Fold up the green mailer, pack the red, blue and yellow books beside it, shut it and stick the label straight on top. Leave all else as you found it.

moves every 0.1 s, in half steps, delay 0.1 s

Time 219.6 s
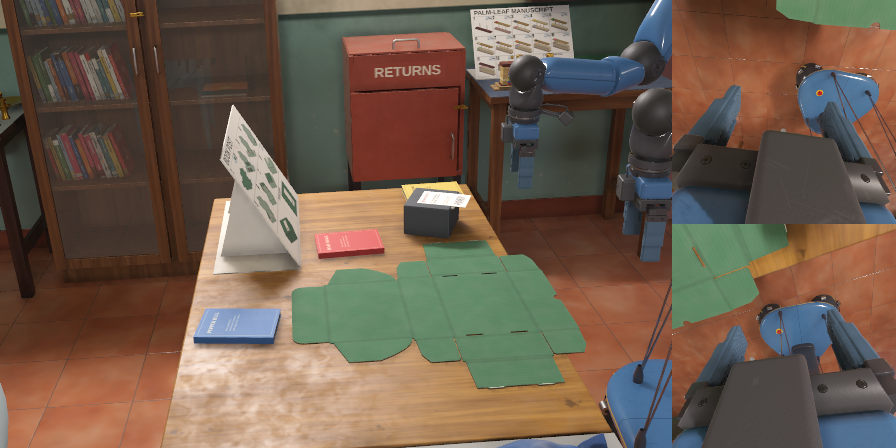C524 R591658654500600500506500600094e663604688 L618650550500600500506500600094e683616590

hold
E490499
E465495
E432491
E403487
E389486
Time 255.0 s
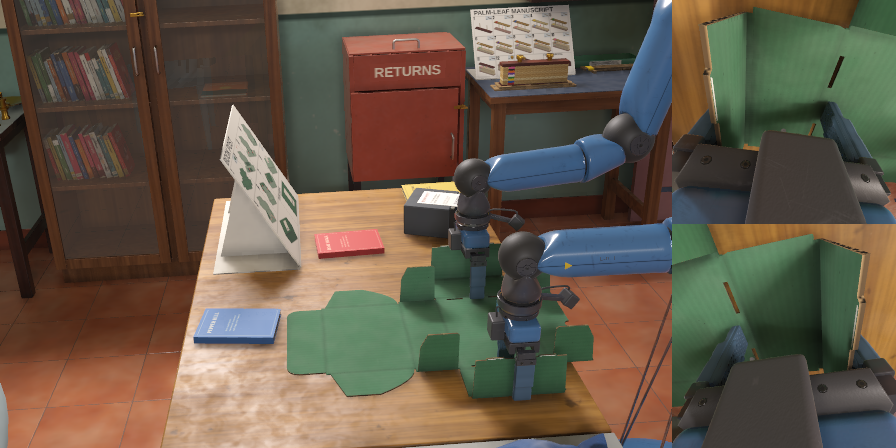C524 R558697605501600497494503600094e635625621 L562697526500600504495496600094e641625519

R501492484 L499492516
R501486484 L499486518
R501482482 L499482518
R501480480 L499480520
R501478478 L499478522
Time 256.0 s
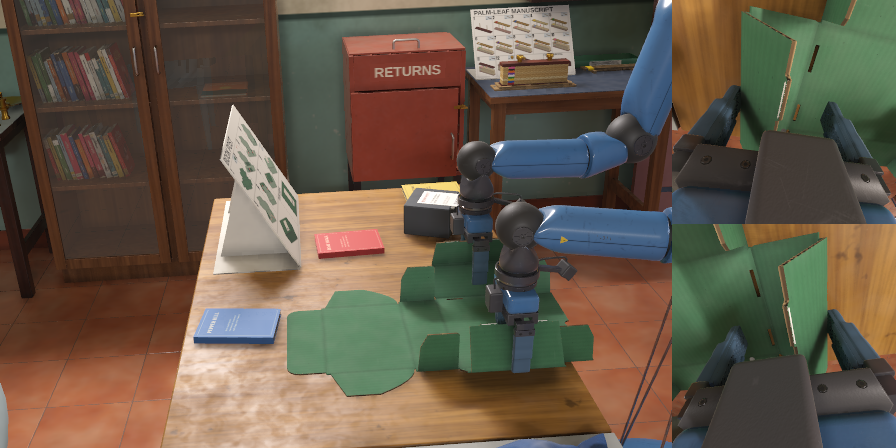C524 R558684600500600495495505600094e635625620 L562684531500600505494495600094e641625520

R502488470468498496500 L498488530532502502500
R501494476470498496500 L499494524530502500500
R501498476476500499500 L499498522526502500500
R501504480482500499500 L499504520
R500514492488498497500 L499514510
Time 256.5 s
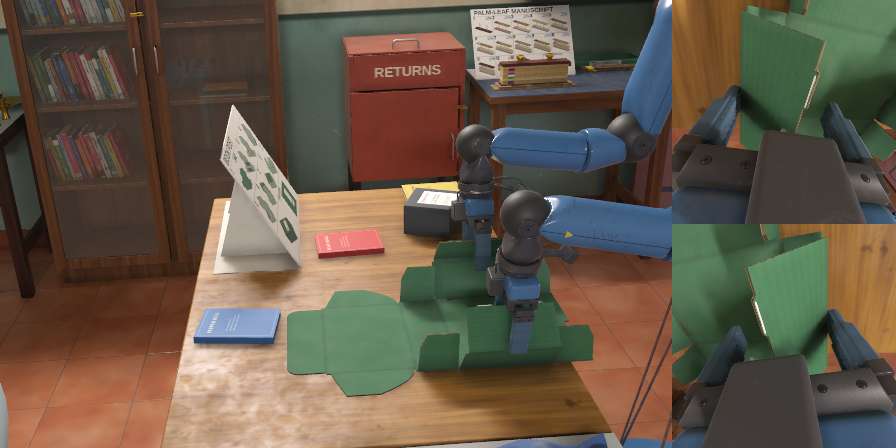C524 R558678596500598479495521598094e636625621 L561678535499598522495478597094e641625519

R499534516498498498500 L501532486502500498500
R497544542506500498500 L503546458494500498500
R496522564510500499500 L504528436492502500500
R495480576512500501500 L502490426490500499500
R499434550510498501500 L503444450490500499500
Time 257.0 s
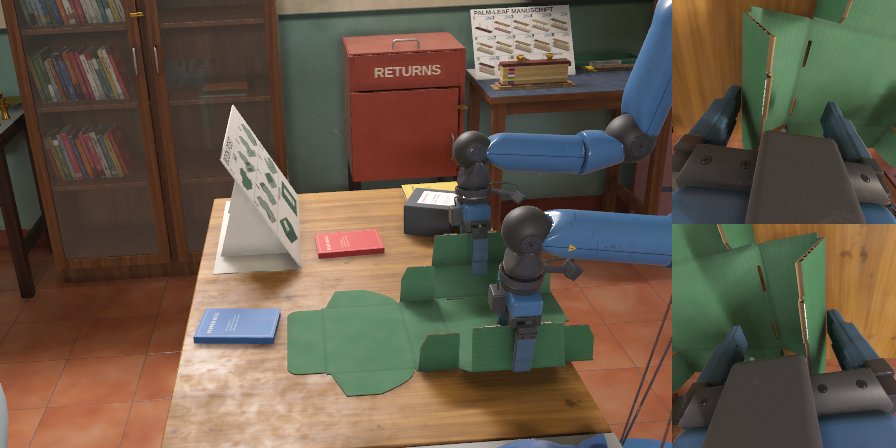C524 R557682607501599486494514599094e636626623 L562683524500599515495485599094e642625517

R503408512508494502500 L505418482490502499500
R501420480506476506500 L510422501492514502500
R501448458500454508500 L515440509494528502500
R499472444495436510500 L523462517494546502500
R500488438493428512500 L531480522496560502500
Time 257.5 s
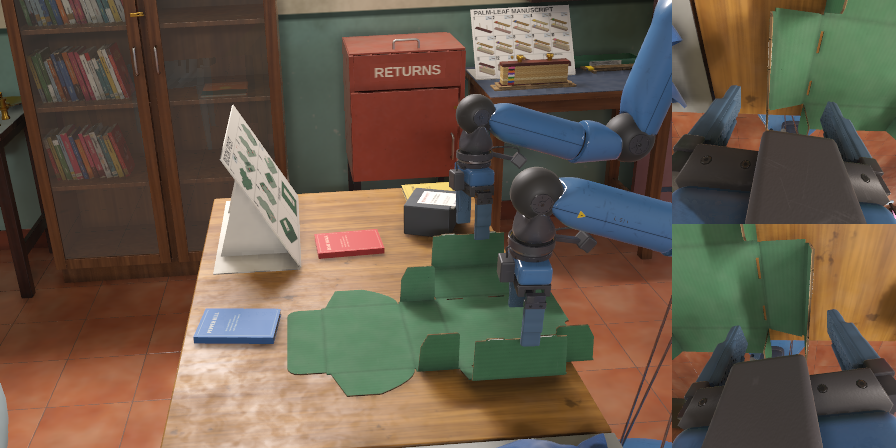C524 R557665606499600490475509596094e635625622 L564666521499600508506492600094e642625517

R504494436491428512500 L537490524496566504500
R506494434489428511500 L539492524498566506500
R506494436491426513500 L539494524498566506500
R506496436491426513500 L537496522498566508500
R504496434489428511500 L535496522496566506500
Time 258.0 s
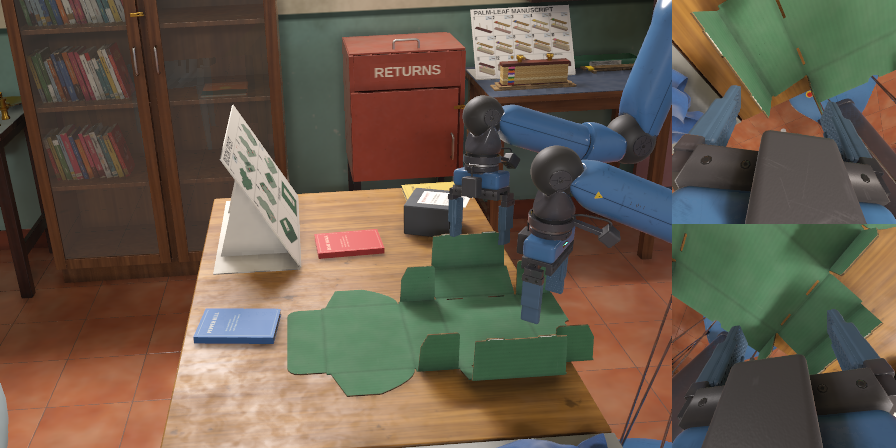C524 R558663587497598480414508551094e634625618 L574662528498600504567498574094e653628519

R504500432489428511500 L535496524496566504500
R505512424485436513500 L535500524496566504500
R507528416481450511500 L537506522496564502500
R507546414478472505500 L537516520496556496500
R505560414476492501500 L535532516496544492500
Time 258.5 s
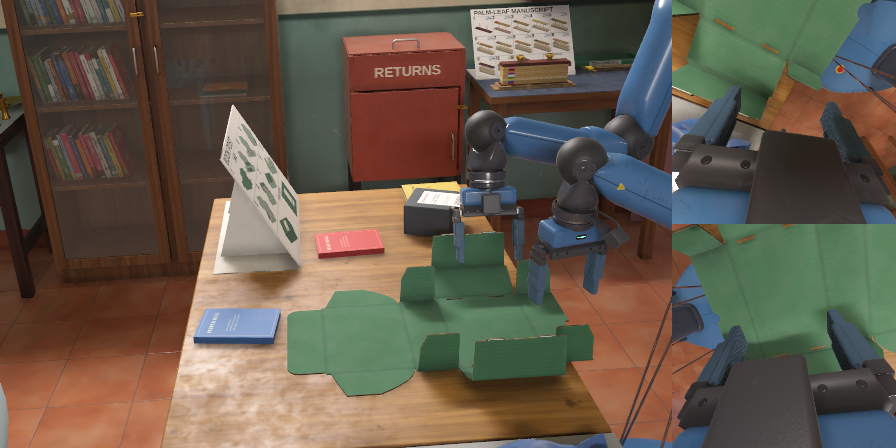C524 R560667566502594467400501495094e632623614 L584663534497600502598503521094e661628519

R505568414474500500500 L533558510496524494500
R505564420476502499500 L530574504498508498500
R503538452484502499500 L520550501500502500500
R501512486 L508516500
hold
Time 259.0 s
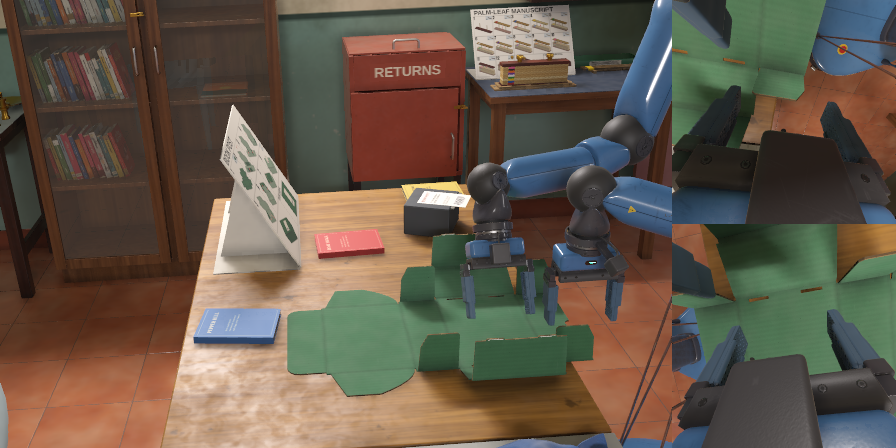C524 R561681548504587450400500493094e631623611 L591676536500600500600500505094e668629517

R500500502500502500500
hold
R500504500 L498502500500500500488
R500528500 L498512500
R500554502 L500522500
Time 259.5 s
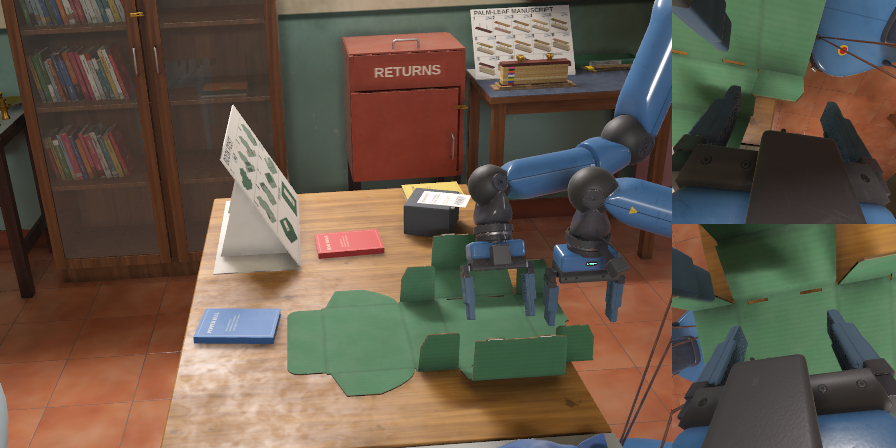C524 R561681548503587450400500494094e631623611 L591676536500600500600500505094e668629517

R498560504 L500528502
R498550504 L500528502
R500534502 L500528502
R502520500 L500528502
R502512500 L502526502
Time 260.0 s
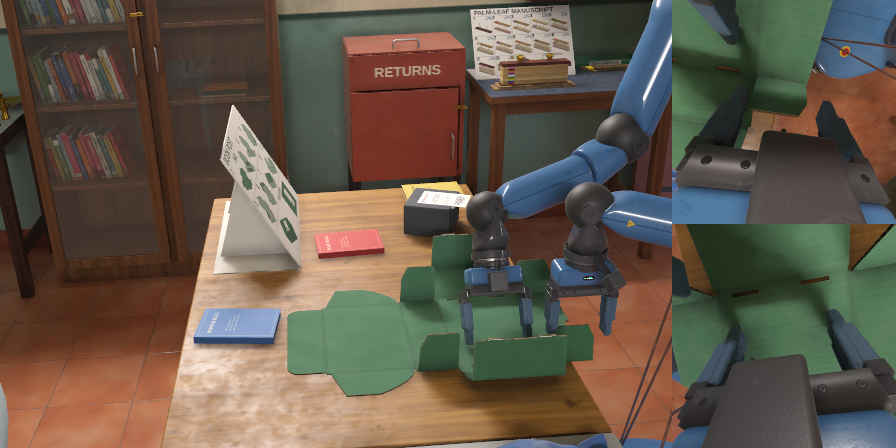C524 R560695549504586450400501494094e628621610 L591684537500600500600500505082e668629517

R502514500 L498526502
L486516499
R502514500 L474504498
L476498499
L482494499
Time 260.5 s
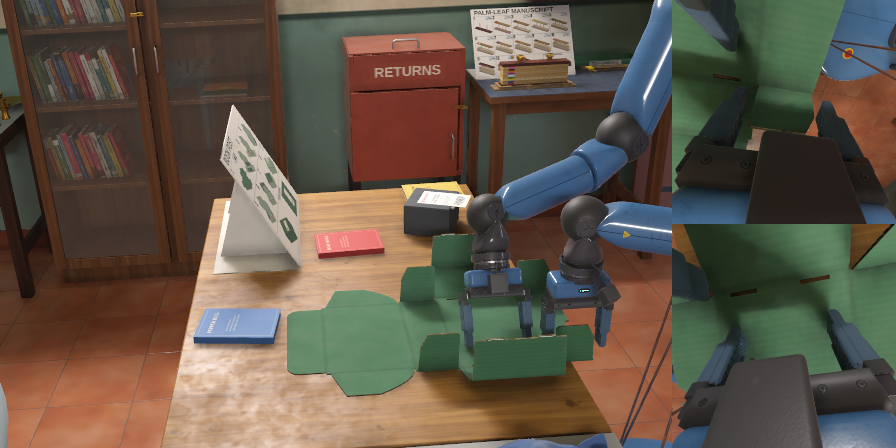C524 R560695549503586450400500494093e628621610 L588688537500600500600500505082e665629518

L484488499
L482484499
L478484499
L476482497
L472480496
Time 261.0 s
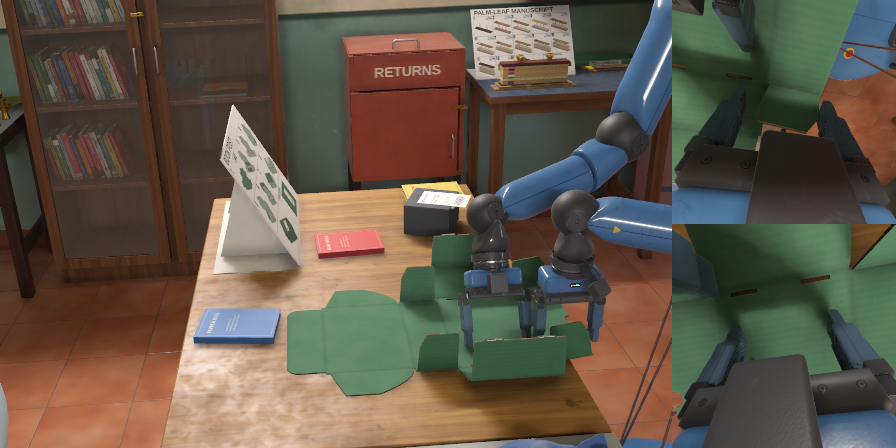C524 R560695549503586450400500494093e627621610 L586686537501600500600499505083e662628519

L466478498
L462478500
L456480499
L452484497
L448490497
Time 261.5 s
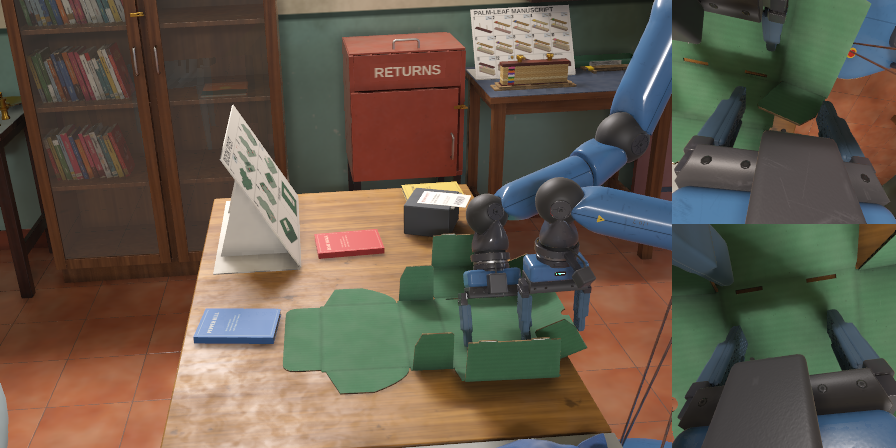C524 R560695549503586450400500495093e627621610 L577679536502600500600498505083e653628520

L450498497
L452504497
L454512495
L458516496
L464522496
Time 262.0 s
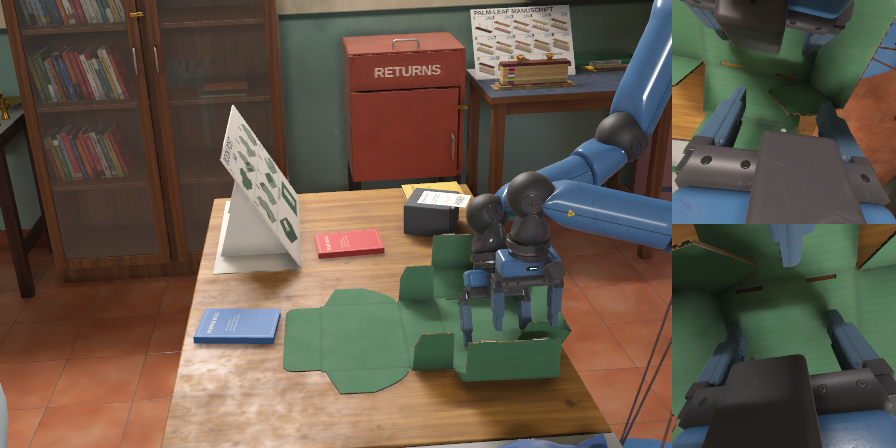C524 R560695549503586449400500495093e627621610 L566677536502600500600498505082e642625522

R504508502504498500500 L472524496
R505474512512498501500 L486520497
R504434526522498501500
R502408538534500502500
R509410547540500502500
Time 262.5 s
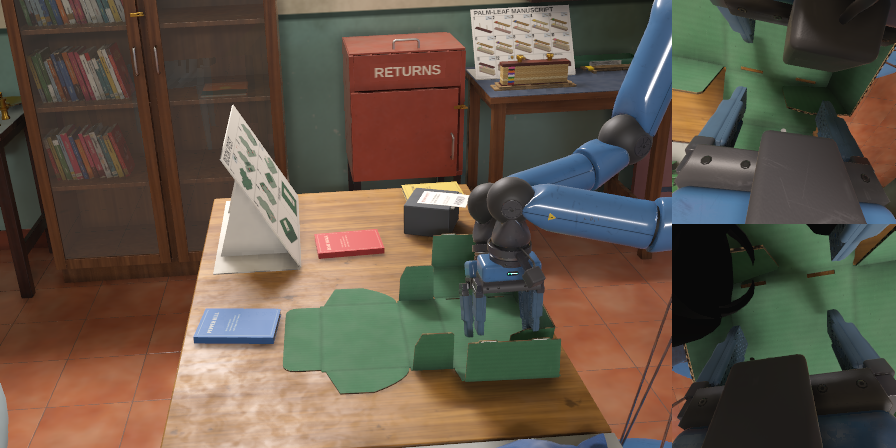C524 R560689551503590457400500494094e630622611 L560679535502600500600498505081e638624522

R536436540534500502500 L506514498
R561474526522500499500
R548530503512500499500
R519576483
R497592482
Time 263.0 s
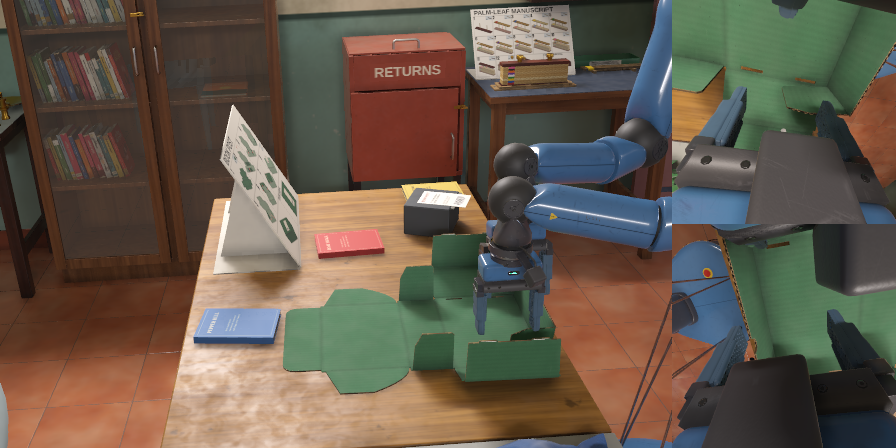C524 R570681559501598481400500494094e637625611 L561679535501600500600499505081e638624522

R487584489
R488556495
R496530500
R498516500
R500514500
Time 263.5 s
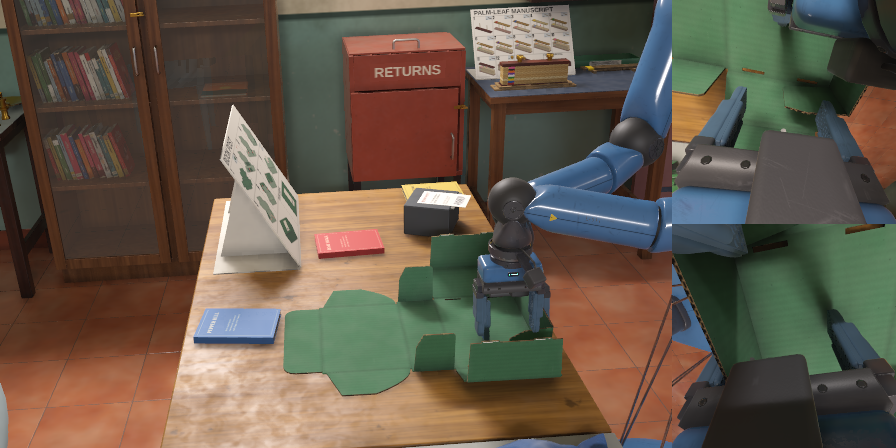C524 R569696557502598481400500494093e634623609 L560679535501600500600499505081e639624522

hold
hold
hold
R500512500 L476492499
L450476497
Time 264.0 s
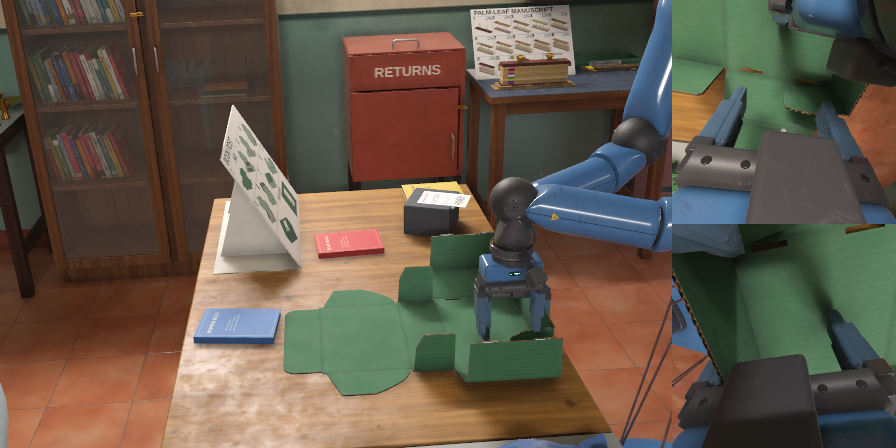C524 R569697556499598481400498494093e635624609 L561679535501600500600499505082e637624522

L424476493
L410490493
L402496494
L406500494
L428520496
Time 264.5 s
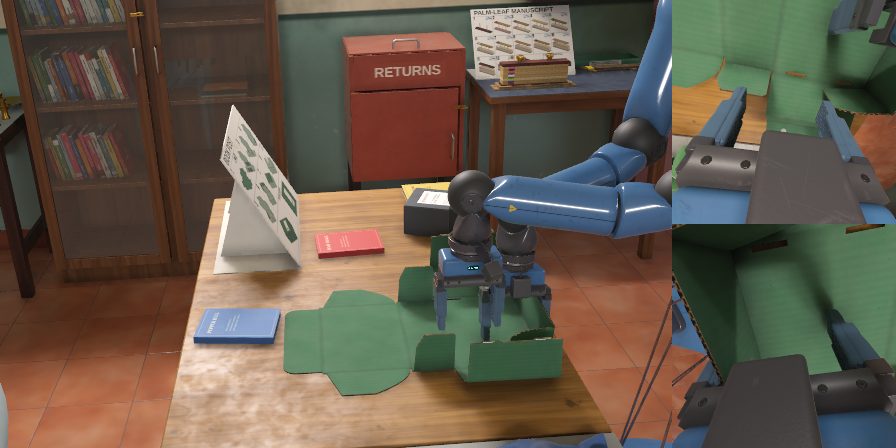C524 R569697556499598481400498494094e635624609 L539675534501600500600499505082e615612524

L452546497
L476564499500502500500
L494568500
L510546501500502502500
L520516501
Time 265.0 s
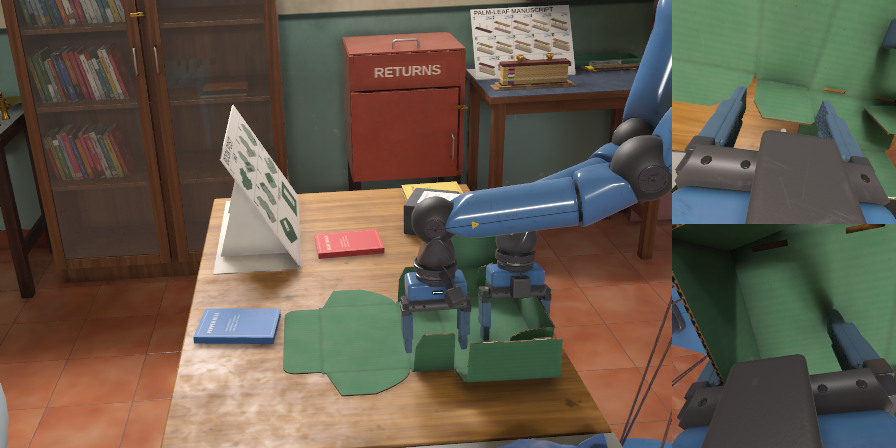C524 R569697556499598481400498494094e635624609 L531688533501600500600499504082e606605525

L520498499
L520494499
L520494501
L522494501
L524492499
